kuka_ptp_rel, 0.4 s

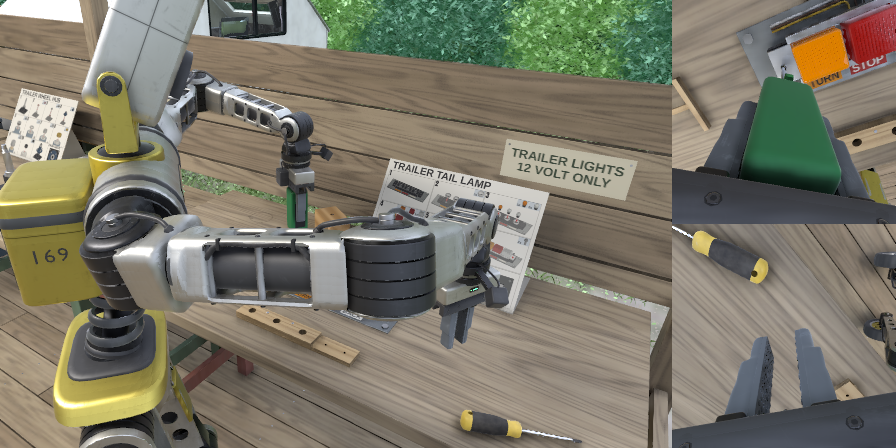R joints 104 39 -114 87 -79 77 -58, 505 -220 1004, 1 -1 -100, -98 -20 0, 19. L joints 115 67 -118 121 -85 81 56, 369 282 1018, 0 0 -100, 10 -100 0, 42. Torso joints 470. Base. Camera 110 -746 1514, 30 85 -44, 95 -32 3

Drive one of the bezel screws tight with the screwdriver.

R: PTP_REL {A1 -0.06, A2 -0.16, A3 0.02, A4 -0.22, A5 0.04, A6 0.04, A7 -0.06}
L: PTP_REL {A1 -1.12, A2 -0.10, A3 -0.41, A4 -0.22, A5 -0.97, A6 -1.07, A7 -0.03}
L: GRIP(1.5)
